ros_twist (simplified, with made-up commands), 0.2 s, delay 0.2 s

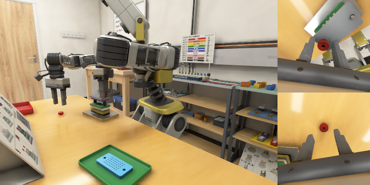R 436 -122 65, 0 0 -100, 57 -82 0, 45. L 262 27 116, 0 0 -100, -66 -75 0, 38. Base. Camera 530 752 290, -52 -82 -22, -84 54 0

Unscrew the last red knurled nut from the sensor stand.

right_twist: {linear: {x: 0.000, y: 0.000, z: 0.000}, angular: {x: 0.00, y: 0.00, z: 0.00}}
right_gripper: {position: 0.045}
left_twist: {linear: {x: 0.000, y: 0.000, z: 0.000}, angular: {x: 0.00, y: 0.00, z: 0.46}}
left_gripper: {position: 0.003}
cmd_vel: {linear: {x: 0.000, y: 0.000}, angular: {z: 0.00}}
